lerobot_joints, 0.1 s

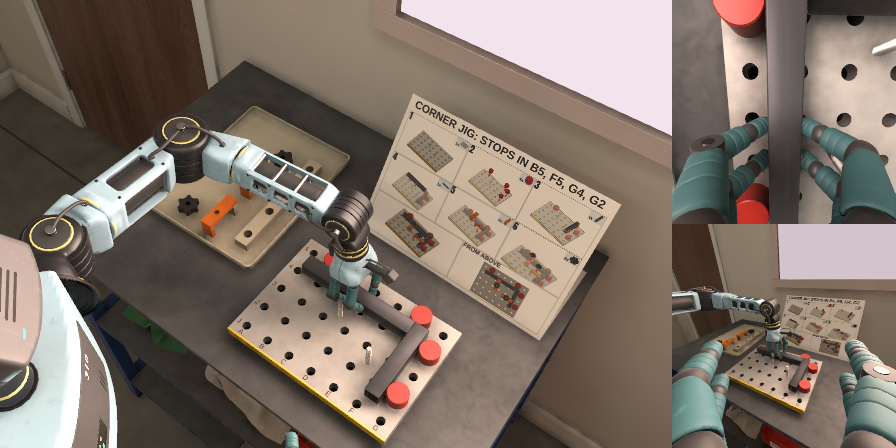R joints 21 36 7 126 -77 72 -117, 439 -129 321, 31 94 -15, 95 -32 -2, 112, tips 19 -66 131, 19 66 131, -19 66 131, -19 -66 131. L joints 83 53 -89 91 -93 78 -98, 534 251 53, 9 -10 -99, -72 -69 0, 23, tips 18 20 130, 19 -19 130, -19 -19 131, -19 20 130. Torso joints 682. Base. Camera 382 -401 1192, 10 58 -81, 99 -16 0
{"right_j1.pos": 21.0, "right_j2.pos": 36.3, "right_j3.pos": 7.1, "right_j4.pos": 125.8, "right_j5.pos": -76.9, "right_j6.pos": 71.9, "right_j7.pos": -117.1, "right_grip.pos": 100, "right_thumb_x.pos": 18.6, "right_thumb_y.pos": -65.8, "right_thumb_z.pos": 131.2, "right_index_x.pos": 18.6, "right_index_y.pos": 65.7, "right_index_z.pos": 131.2, "right_middle_x.pos": -18.6, "right_middle_y.pos": 65.7, "right_middle_z.pos": 131.2, "right_ring_x.pos": -18.6, "right_ring_y.pos": -65.7, "right_ring_z.pos": 131.2, "left_j1.pos": 83.4, "left_j2.pos": 53.1, "left_j3.pos": -89.4, "left_j4.pos": 91.2, "left_j5.pos": -92.9, "left_j6.pos": 77.8, "left_j7.pos": -98.0, "left_grip.pos": 20, "left_thumb_x.pos": 18.2, "left_thumb_y.pos": 20.3, "left_thumb_z.pos": 129.9, "left_index_x.pos": 18.6, "left_index_y.pos": -18.8, "left_index_z.pos": 130.5, "left_middle_x.pos": -18.6, "left_middle_y.pos": -18.8, "left_middle_z.pos": 130.6, "left_ring_x.pos": -18.6, "left_ring_y.pos": 20.4, "left_ring_z.pos": 130.3, "t1.pos": 681.6, "forward.pos": 0.0, "left.pos": 0.0, "turn_left.pos": 0.0}

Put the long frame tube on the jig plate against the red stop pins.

{"right_j1.pos": 21.0, "right_j2.pos": 36.3, "right_j3.pos": 7.1, "right_j4.pos": 125.7, "right_j5.pos": -76.9, "right_j6.pos": 71.9, "right_j7.pos": -117.1, "right_grip.pos": 100, "right_thumb_x.pos": 18.6, "right_thumb_y.pos": -65.8, "right_thumb_z.pos": 131.2, "right_index_x.pos": 18.6, "right_index_y.pos": 65.7, "right_index_z.pos": 131.2, "right_middle_x.pos": -18.6, "right_middle_y.pos": 65.7, "right_middle_z.pos": 131.2, "right_ring_x.pos": -18.6, "right_ring_y.pos": -65.7, "right_ring_z.pos": 131.2, "left_j1.pos": 83.4, "left_j2.pos": 53.1, "left_j3.pos": -89.3, "left_j4.pos": 91.1, "left_j5.pos": -92.8, "left_j6.pos": 77.8, "left_j7.pos": -98.1, "left_grip.pos": 9, "left_thumb_x.pos": 18.2, "left_thumb_y.pos": 19.3, "left_thumb_z.pos": 129.9, "left_index_x.pos": 18.6, "left_index_y.pos": -19.8, "left_index_z.pos": 130.5, "left_middle_x.pos": -18.6, "left_middle_y.pos": -19.8, "left_middle_z.pos": 130.6, "left_ring_x.pos": -18.6, "left_ring_y.pos": 19.4, "left_ring_z.pos": 130.3, "t1.pos": 681.6, "forward.pos": 0.0, "left.pos": 0.0, "turn_left.pos": 0.0}
